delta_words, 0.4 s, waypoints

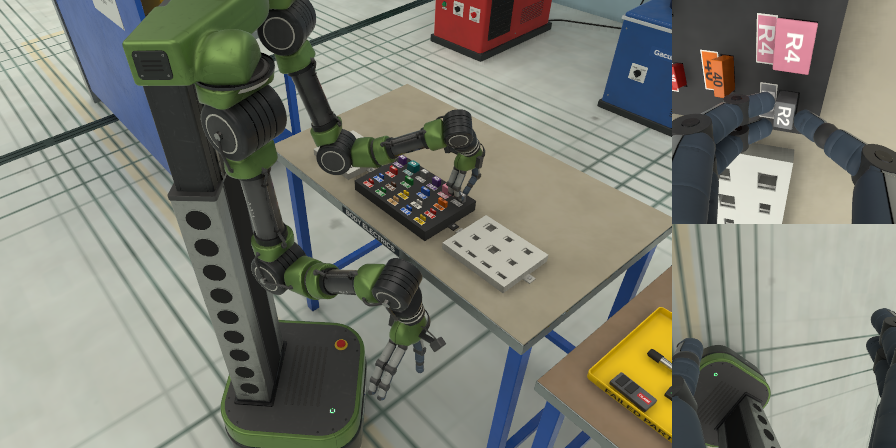R 61 1004 650, -19 89 -42, -64 -44 -63, 126, tips 0 -75 146, 12 74 147, -12 74 147. L 289 1016 1253, -10 99 -8, 78 13 61, 15, tips 0 16 142, 12 -16 146, -12 -16 146. Base. Camera 1080, -5 66 75, 100 7 0

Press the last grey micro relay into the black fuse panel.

R left 1 tipaway 0i500500500m500500500 L left 34 up 61 away 34 tipaway 1 tipright 1 open 45t500527503i500475500m500476500 B500500500
